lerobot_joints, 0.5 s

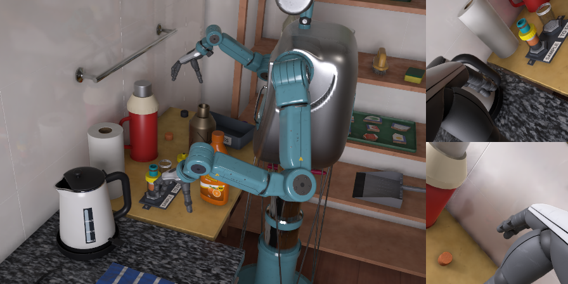R joints 28 35 -12 110 34 -89 18, 495 -302 1091, -2 0 -100, 100 7 -2, 96, tips 15 -12 123, 21 106 124, 4 106 125. L joints -17 28 37 117 61 -84 -38, 310 429 1004, 0 0 -100, -90 43 0, 96, tips 15 12 123, 21 -106 124, 4 -106 125. Torso joints 463. Base. Camera -45 1546 1849, 19 -86 -48, -97 -25 5
{"right_j1.pos": 27.7, "right_j2.pos": 35.3, "right_j3.pos": -11.8, "right_j4.pos": 110.1, "right_j5.pos": 33.7, "right_j6.pos": -89.1, "right_j7.pos": 17.7, "right_grip.pos": 100, "right_thumb_x.pos": 15.0, "right_thumb_y.pos": -12.0, "right_thumb_z.pos": 123.1, "right_index_x.pos": 21.2, "right_index_y.pos": 105.6, "right_index_z.pos": 124.3, "right_middle_x.pos": 4.0, "right_middle_y.pos": 106.3, "right_middle_z.pos": 125.3, "left_j1.pos": -16.9, "left_j2.pos": 28.3, "left_j3.pos": 36.8, "left_j4.pos": 116.9, "left_j5.pos": 60.8, "left_j6.pos": -83.7, "left_j7.pos": -38.0, "left_grip.pos": 100, "left_thumb_x.pos": 15.2, "left_thumb_y.pos": 12.0, "left_thumb_z.pos": 123.1, "left_index_x.pos": 21.2, "left_index_y.pos": -105.7, "left_index_z.pos": 124.2, "left_middle_x.pos": 4.1, "left_middle_y.pos": -106.2, "left_middle_z.pos": 125.3, "t1.pos": 463.4, "forward.pos": 0.0, "left.pos": 0.0, "turn_left.pos": 0.0}

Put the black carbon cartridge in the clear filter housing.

{"right_j1.pos": 41.1, "right_j2.pos": 43.4, "right_j3.pos": -34.5, "right_j4.pos": 90.3, "right_j5.pos": 49.9, "right_j6.pos": -70.5, "right_j7.pos": 13.7, "right_grip.pos": 100, "right_thumb_x.pos": 15.0, "right_thumb_y.pos": -12.0, "right_thumb_z.pos": 123.1, "right_index_x.pos": 21.2, "right_index_y.pos": 105.6, "right_index_z.pos": 124.3, "right_middle_x.pos": 4.0, "right_middle_y.pos": 106.3, "right_middle_z.pos": 125.3, "left_j1.pos": -16.9, "left_j2.pos": 28.3, "left_j3.pos": 36.8, "left_j4.pos": 116.9, "left_j5.pos": 60.8, "left_j6.pos": -83.7, "left_j7.pos": -38.0, "left_grip.pos": 100, "left_thumb_x.pos": 15.2, "left_thumb_y.pos": 12.0, "left_thumb_z.pos": 123.1, "left_index_x.pos": 21.2, "left_index_y.pos": -105.7, "left_index_z.pos": 124.2, "left_middle_x.pos": 4.1, "left_middle_y.pos": -106.2, "left_middle_z.pos": 125.3, "t1.pos": 463.7, "forward.pos": -0.1, "left.pos": 0.0, "turn_left.pos": 0.0}
